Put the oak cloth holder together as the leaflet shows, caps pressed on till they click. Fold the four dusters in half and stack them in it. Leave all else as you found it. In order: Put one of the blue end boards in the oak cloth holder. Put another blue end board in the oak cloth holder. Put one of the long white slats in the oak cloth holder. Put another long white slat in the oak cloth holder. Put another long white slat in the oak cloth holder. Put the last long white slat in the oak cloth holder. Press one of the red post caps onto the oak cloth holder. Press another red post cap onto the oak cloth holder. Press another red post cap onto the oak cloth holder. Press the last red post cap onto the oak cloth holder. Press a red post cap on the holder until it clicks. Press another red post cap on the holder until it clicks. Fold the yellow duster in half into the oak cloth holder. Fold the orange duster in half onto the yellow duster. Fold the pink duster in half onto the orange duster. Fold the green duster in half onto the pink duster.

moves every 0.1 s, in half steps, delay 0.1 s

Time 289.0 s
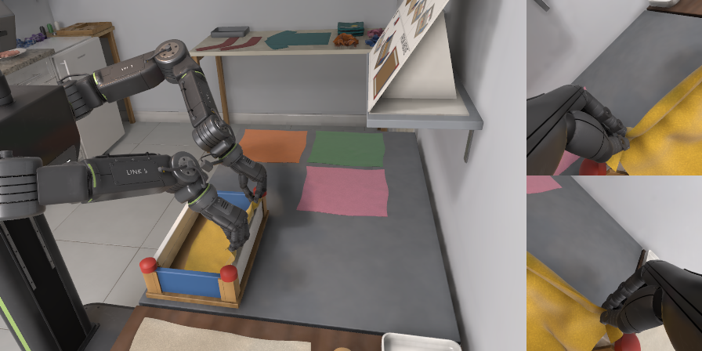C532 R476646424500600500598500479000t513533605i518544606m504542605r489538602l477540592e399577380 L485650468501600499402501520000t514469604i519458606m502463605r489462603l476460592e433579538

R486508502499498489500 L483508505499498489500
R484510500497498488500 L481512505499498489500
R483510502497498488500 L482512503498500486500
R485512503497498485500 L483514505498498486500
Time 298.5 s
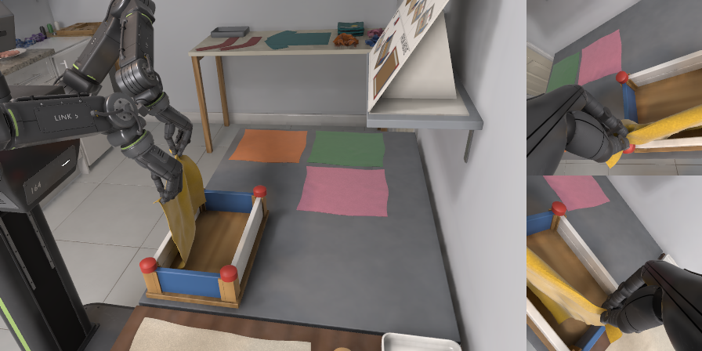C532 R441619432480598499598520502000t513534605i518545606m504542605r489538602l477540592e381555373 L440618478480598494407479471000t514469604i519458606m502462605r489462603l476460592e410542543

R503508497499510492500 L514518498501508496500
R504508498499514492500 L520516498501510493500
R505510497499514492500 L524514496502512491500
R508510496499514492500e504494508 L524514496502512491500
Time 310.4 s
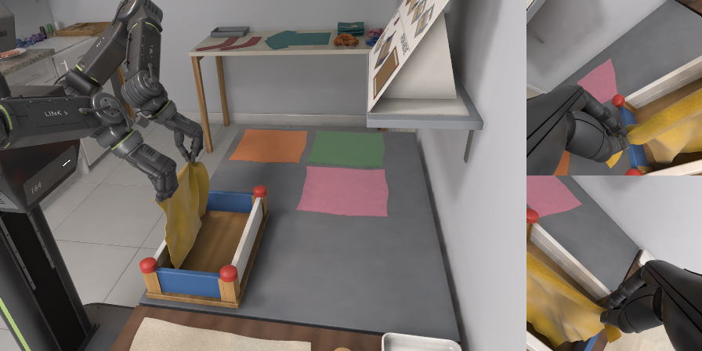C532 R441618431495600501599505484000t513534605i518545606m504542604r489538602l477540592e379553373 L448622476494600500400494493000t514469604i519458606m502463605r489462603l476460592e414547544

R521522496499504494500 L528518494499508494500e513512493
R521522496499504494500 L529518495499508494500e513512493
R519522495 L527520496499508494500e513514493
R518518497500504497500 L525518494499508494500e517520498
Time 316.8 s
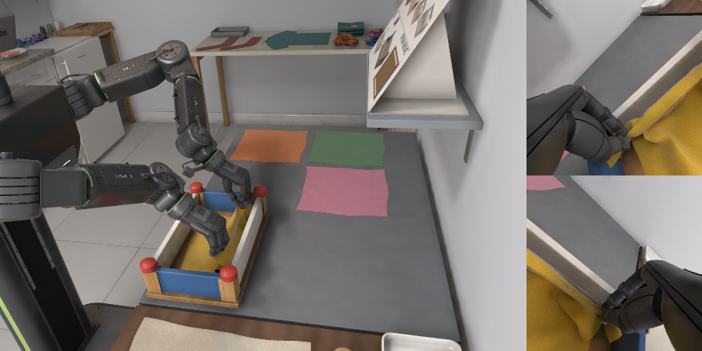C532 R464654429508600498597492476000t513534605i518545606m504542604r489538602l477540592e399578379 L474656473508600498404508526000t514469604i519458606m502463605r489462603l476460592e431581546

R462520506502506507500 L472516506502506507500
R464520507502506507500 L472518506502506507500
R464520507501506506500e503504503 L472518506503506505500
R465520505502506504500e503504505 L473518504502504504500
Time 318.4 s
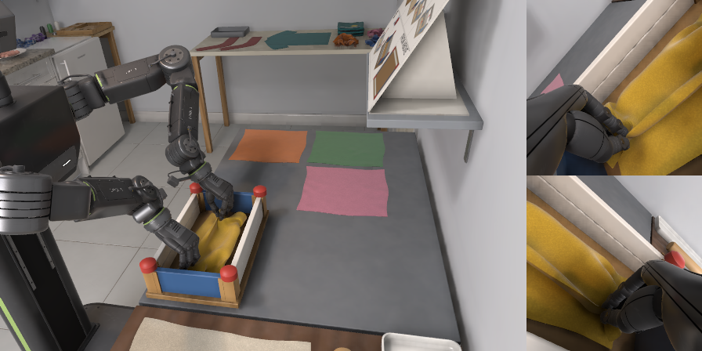C532 R445667432498600501594503467000t513534605i518545606m504542604r489538602l477540592e400583379 L461667476497600501406497533000t514469604i519458606m502463605r489462603l476460592e431585549

L497498500
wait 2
R496498499502500504500 L496498502502500504500
R494498501502498507500 L493500502502500507500
R493500499504496511500 L489500501504498511500
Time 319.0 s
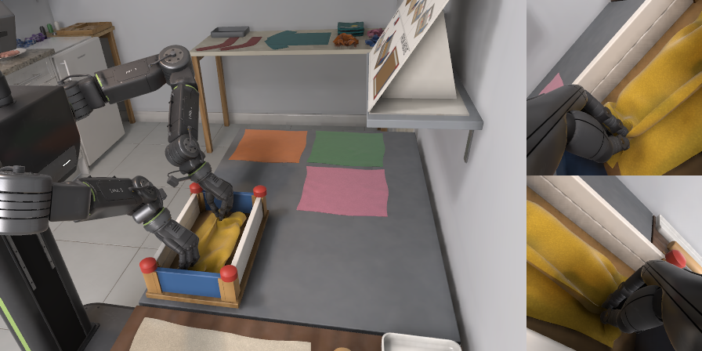C532 R445667432496600501594504467000t513534605i518545606m504542604r489538602l477540592e400584379 L460667476496600501406496533000t514469604i519458606m502463605r489462603l476460592e431585549

R493500499504496514500 L486500502506496512500
R493500499504496514500 L486500502506496512500
R494500501504496511500 L488500503504496511500
R494500501504498508500 L490500502504498508500
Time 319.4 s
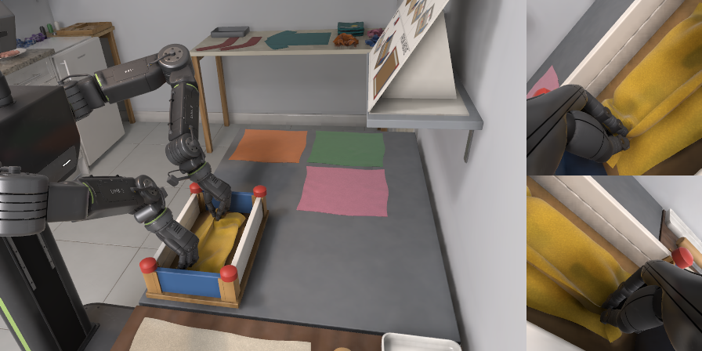C532 R444667433488599503594512470000t513534605i518545606m504542605r489538602l477540592e400583378 L458667476489599504406488531000t514469604i519458606m502463605r489462603l476460592e431584548

R494500501502498507500 L493500502502498507500
hold
hold
R497498500 L497498500
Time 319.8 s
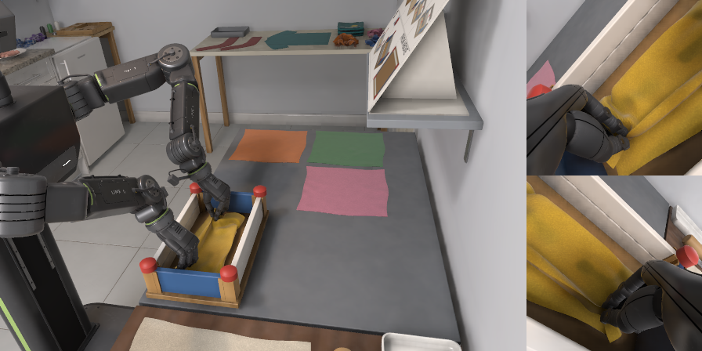C532 R443667433485599505594516471000t513534605i518545606m504542605r489538602l477540592e399583377 L457667476485599505406484530000t514469604i519458606m502462605r489462603l476460592e431584548

hold
hold
Rt503527486i498483492m499496497r500502500l500502500 Lt502474488i497517492m502505497r500499500l500498500
Rt501512494i499494497m499503499r500507500l498507501 Lt500487494i498504497m501496499r500493500l499491501
Rt500495499i500507499m499512500r499515501l499514501 Lt499503499i499490500m500486500r500485500l499484501
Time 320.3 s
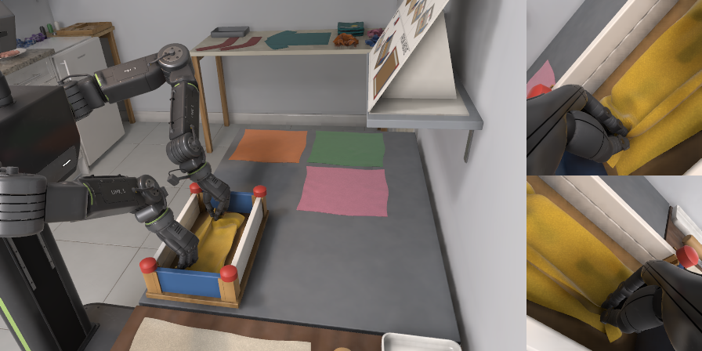C532 R443667433485599505594516471000t513534605i519545606m504542604r489539602l477541592e399583377 L457667476485599505406484530000t514469604i518457606m504462605r489461602l476460592e431584548

Rt499487500i499512499m500514501r500516501l500515500 Lt499509500i500485500m499481501r499484500l500484500
Rt500485500i499513499m500513501r501510500 Lt499512501i500486499m499484500r500488500l501491499
Rt500489501i500509500m500506501r501507499 Li500491499m500492500r500493500l501494499
Rt500496500i500502500l501504499 Lt500504501i500498500
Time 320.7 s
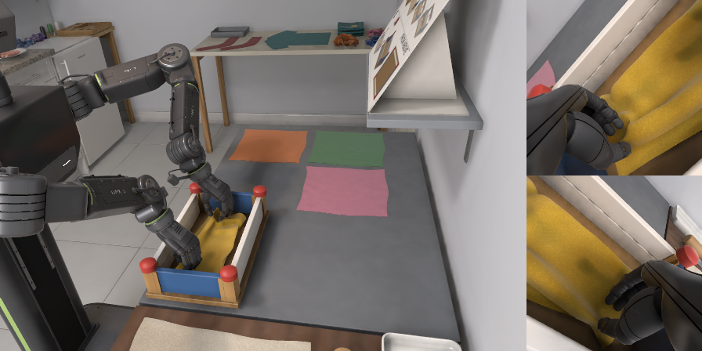C532 R443667433484599505594516471021t513523604i518556605m503557605r490554603l476556592e399583377 L457667476485599505406484530021t513477604i518443605m503443605r489445602l476444592e431584548

Rm500499500 Lm500501500
Rt500501500 Lt500499500
Rl500501500 Li500501500m500501500
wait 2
R498494499 L497494500
R500490500 L499490502
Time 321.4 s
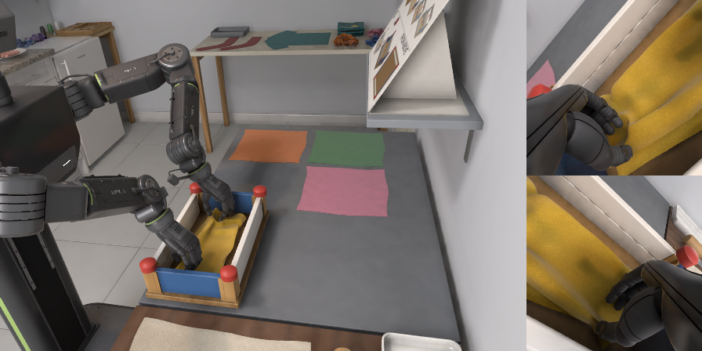C532 R443667433484599505594516471022t513521604i518557605m503557605r490557602l477559591e399583377 L457667476485599505406484530023t513478605i518443605m503443605r489443602l476441592e431584548

R500484500e499486502 L500484500
R500480500 L500480500
R500476500 L500476500
R500474500 L500476500
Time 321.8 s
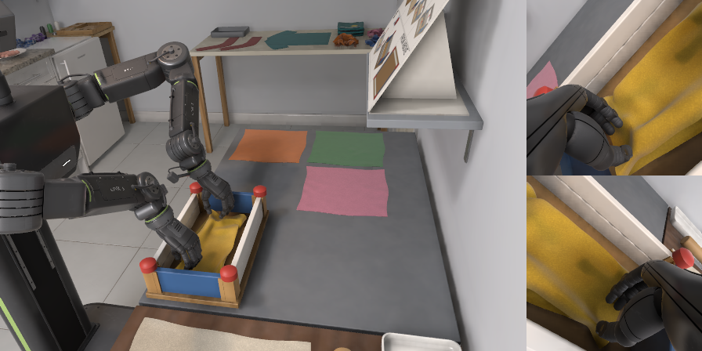C532 R443665433484599505594516471022t513522604i518557605m503557605r490557602l477559591e399581377 L457665477485599505406484530022t513478604i518443605m503443605r489443602l476441592e431582548

R500474500501500498500 L500476500
R503472500 L500474500498498499500e496482499
R506466499499500494500 L501466498498498496500
R507458498498498493500 L504456498498498493500
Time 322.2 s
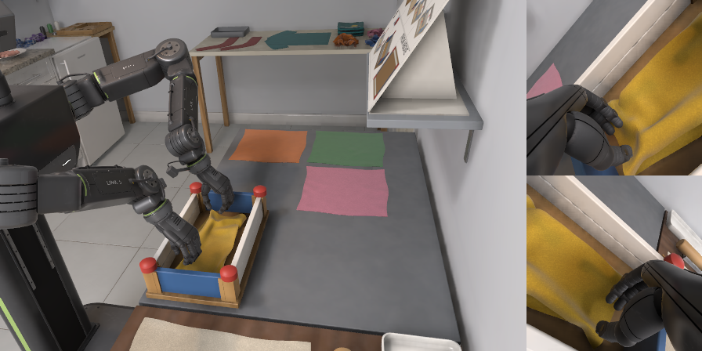C532 R444661433485599505594516471022t513522604i518557605m503557605r490557602l477559591e398579377 L457661477485599505406484530022t513478604i518443605m503443605r489443602l476441592e430580549

R510452498496498492500 L504450498498498490500
R510450498496498492500e488470498 L504450501498496490500
R508454499498496493500e489472501 L504454501499496492500
R507460498498496493500 L503460500499498494500
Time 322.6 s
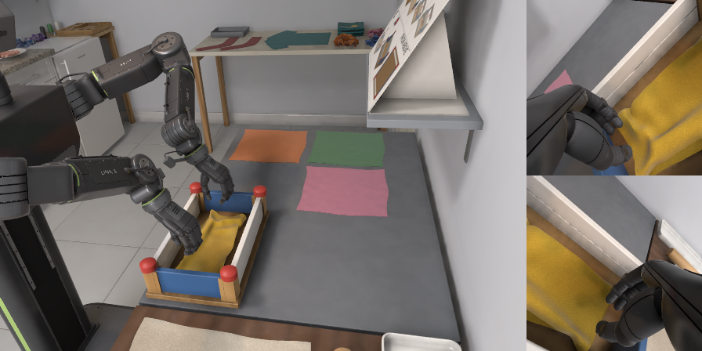C532 R446653432490599503595511472022t513522604i518557605m503557605r490557602l477559591e396574376 L459653476490599503405490528022t513478604i518443605m503443605r489443602l476441592e428576550

R506468499499498494500 L501468498498498496500
R504478498 L501478498498498496500
R501488498500500497500 L500488500
R500494500
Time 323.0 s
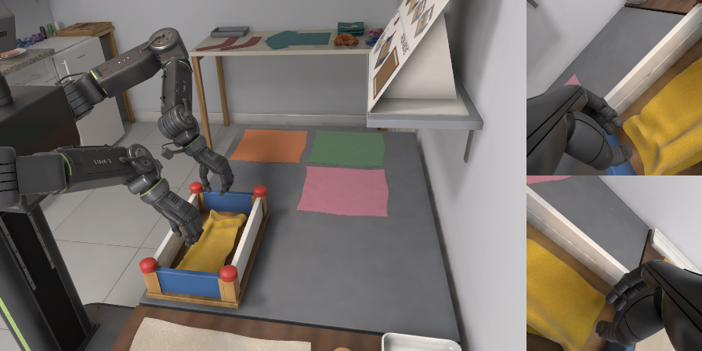C532 R447647432493600502596507473022t513522604i518557605m503557605r490557602l477559591e394571376 L459647476493600502404493527022t513478604i518443605m503443605r489443602l476441592e427573552

hold
hold
hold
B500502500
B500506500
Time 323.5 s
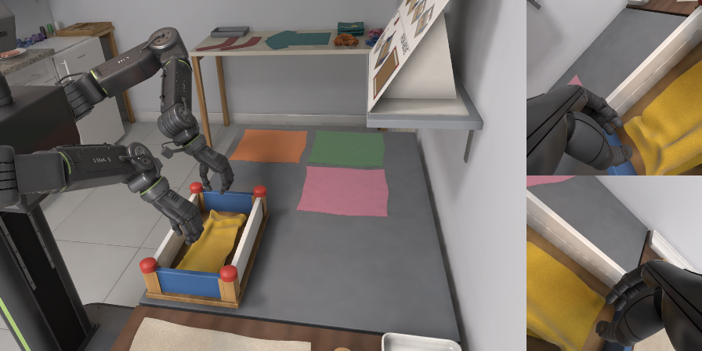C532 R448646432494600502596507473022t513522604i518557605m503557605r490557602l477559591e394571376 L460646476494600502404493526022t513478604i518443605m503443605r489443602l476441592e427573552

L499498502 B500513500
B500521500
B500528500
B500534500
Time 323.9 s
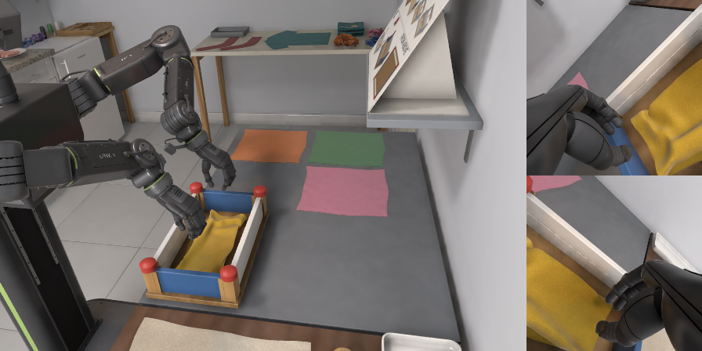C532 R449646438494600503596507473022t513522604i518557605m503557605r490557602l477559591e395571381 L461646482494600502404493526022t513478604i518443605m503443605r489443602l476441592e428573557

B500541500
B500546500
B500551500
B500556500
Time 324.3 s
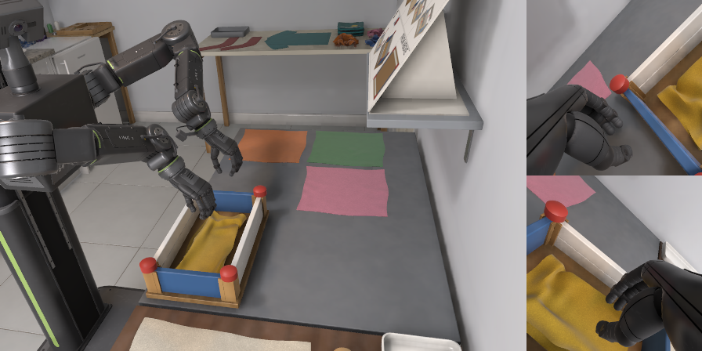C532 R453646457494600502596507473022t513522604i518557605m503557605r490557602l477559591e399571398 L465646501494600502404493526022t513478604i518443605m503443605r489443602l476441592e431573574

B500560500
B500563500
B500566500
B500568500
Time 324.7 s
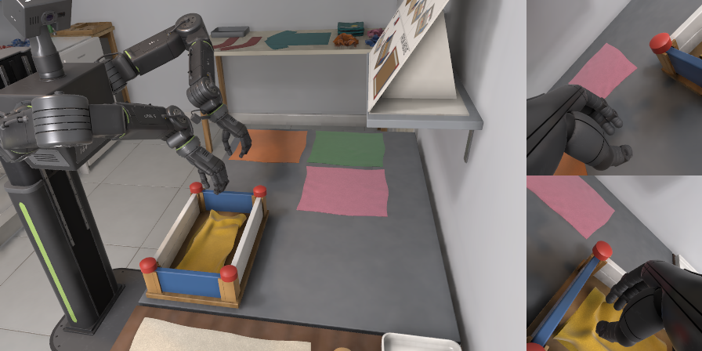C532 R459646483494600502596507473022t513522604i518557605m503557605r490557602l477559591e404571424 L471646527494600502404493526022t513478604i518443605m503443605r489443602l476441592e437573599

B500569500
B500570500
B500570500
B500568500
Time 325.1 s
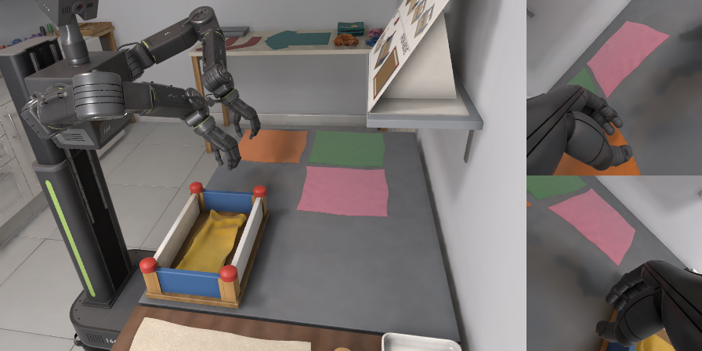C532 R465646513494600502596507473022t513522604i518557605m503557605r490557602l477559591e410571453 L477646558494600502404493526022t513478604i518443605m503443605r489443602l476441592e443573629

B500566500
B500564500
B500561500
B500557500
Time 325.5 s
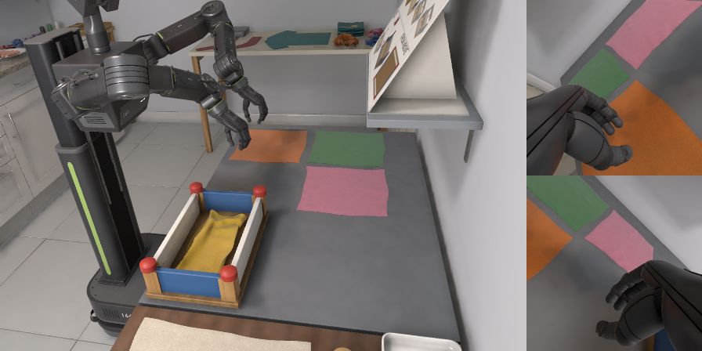C532 R471646539494600502596507473022t513522604i518557605m503557605r490557602l477559591e417571482 L483646583493600501404493526022t513478604i518443605m503443605r489443602l476441592e450573658

B500553500
B500548500
B500542500
B500535501
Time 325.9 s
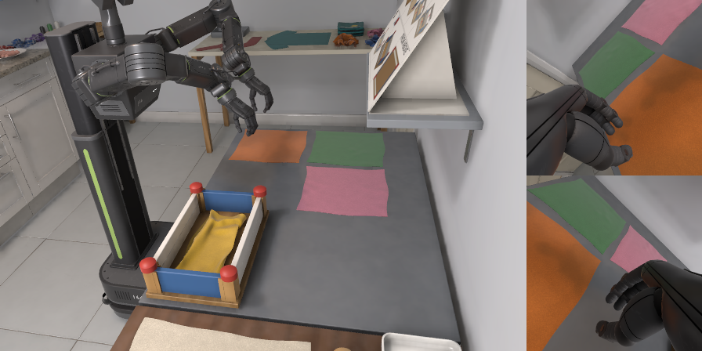C532 R476646564494600502596507473022t513522604i518557605m503557605r490557602l477559591e422571505 L488646608493600501404493526022t513478604i518443605m503443605r489443602l476441592e455573681

B500529500
B500523500
B500516500
B500508500
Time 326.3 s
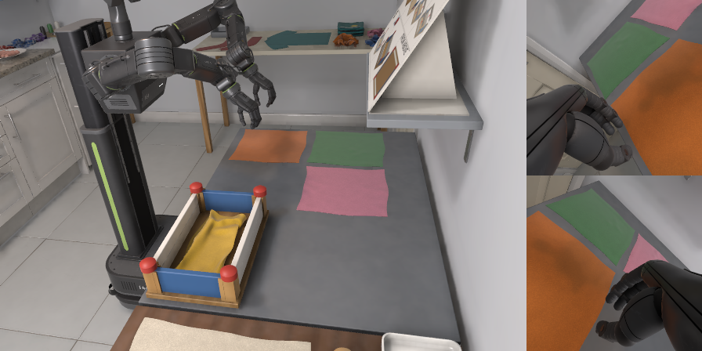C532 R478646575494600502596507473022t513522604i518557605m503557605r490557602l477559591e424571518 L490646619493600501404493526022t513478604i518443605m503443605r489443602l476441592e457573694

hold
hold
hold
hold
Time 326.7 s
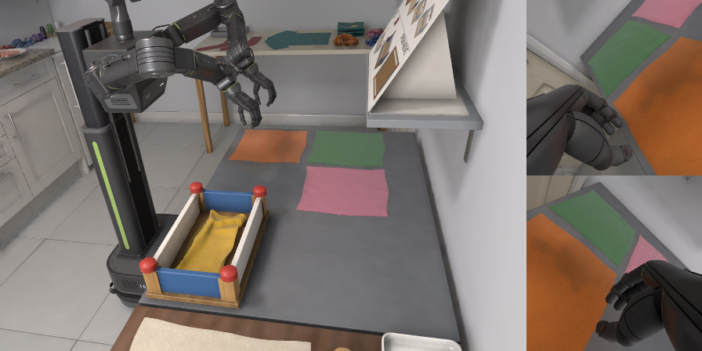C532 R479646576494600502596507473022t513522604i518557605m503557605r490557602l477559591e425571520 L491646621494600502404493526022t513478604i518443605m503443605r489443602l476441592e458573696

hold
R492504501t500495500i500506500m500506500r500506500l500505500 L490504502t500505500i500495500m500495500r500495500l500495500
R486512499500498497500t500489500i500511500m500511500r500511500l500508500 L483512502500498497500t500511500i500490500m500489500r500489500l501491500
R474520497498496496500t500490500 L472520503498498496500i500490500
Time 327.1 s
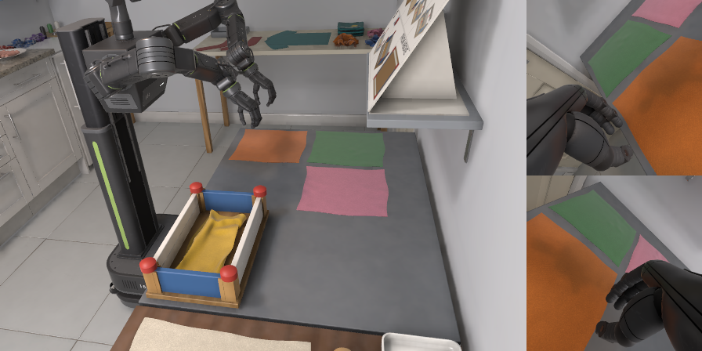C532 R478646577494600502596507473027t513520604i518559605m503559605r490560602l477561592e425571520 L490647621494600501404493526027t513480605i518441605m503441605r489440603l476439592e458573697

R468528498499496494500l500506500 L463528504499496494500l500494500
R464530500499496494500l500504500 L459530506499496494500l500497500
R463532498499496494500 L457532506499496494500l500498500
R463534498497496495500 L458532505498496496500
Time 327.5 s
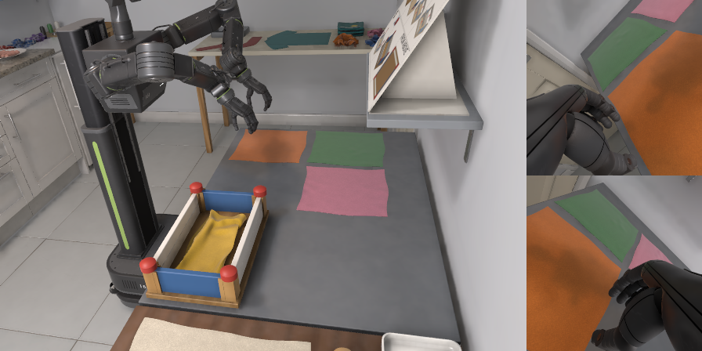C532 R473651577497600501597503476043t513511604i518567605m503568605r490568602l477569592e424573519 L484652622497600501403497524044t513489604i518433605m503433605r489432602l477431592e458576697

R463532498497496495500 L459532506498496496500
R466530498498496496500e503516497 L462530506499496494500e509516492
R471526497498496496500 L468526505499496494500
R477518500 L473520504
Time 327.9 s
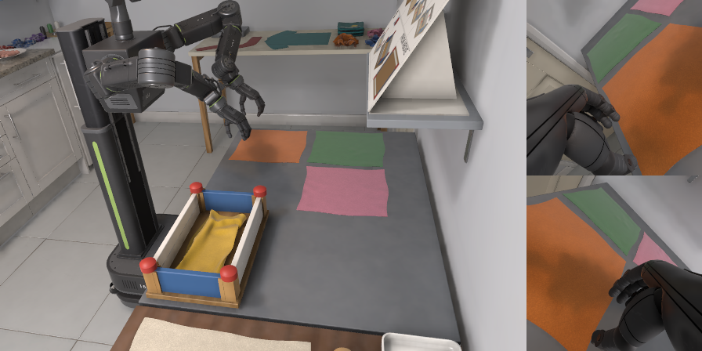C532 R468657576500600500598500478044t513511604i518568605m503568605r490568602l477570592e425577517 L478657623500600500402500522044t513489604i518432605m503432605r489432602l477431592e460579697

R484512500500498497500 L482512503
R490506500 L489506501
L494502501
R497500500
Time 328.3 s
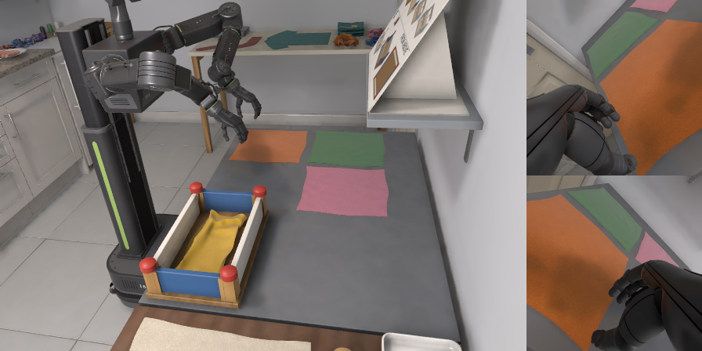C532 R465660576502600500598498479044t513511604i518568605m503568605r490568602l477570592e425579517 L475660623501600500402501521044t513489604i518432605m503432605r489432602l477431592e461581696

hold
hold
R497508500t500504500i500499500m500499500r500498500l500498500 L499508502t500496500i500502500m500501500r500502500l500502500
R496518502t501511499i500495500m500497500 L497518503t500488498i500506499m500503499
R495532503t500504500i500498500m500499500 L495532503t500495500i500503500m500502500
